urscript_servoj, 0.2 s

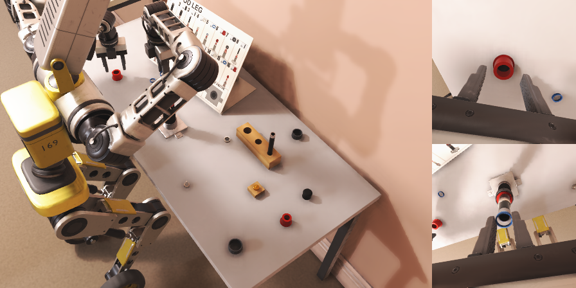R joints 129 15 -103 105 -53 80 90, 334 0 260, 0 0 -100, -13 -99 0, 25. L joints 97 88 -112 132 -99 79 -68, 293 334 52, -1 0 -100, 92 -39 -1, 55. Torso joints 270. Base. Camera -117 -929 1186, 35 51 -78, 82 -57 0
servoj([2.2576, 0.2636, -1.7960, 1.8323, -0.9314, 1.4017, 1.5652]) # right
rq_move(197) # right
servoj([1.6944, 1.5296, -1.9532, 2.2992, -1.7362, 1.3837, -1.1906]) # left
rq_move(128) # left
set_torso([0.270])
set_base([0.000, 0.000, 0.0000])

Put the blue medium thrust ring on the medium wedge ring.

servoj([2.3411, 0.2466, -1.8275, 1.9266, -1.0038, 1.3259, 1.6501]) # right
rq_move(220) # right
servoj([1.6948, 1.5318, -1.9528, 2.3007, -1.7365, 1.3841, -1.1911]) # left
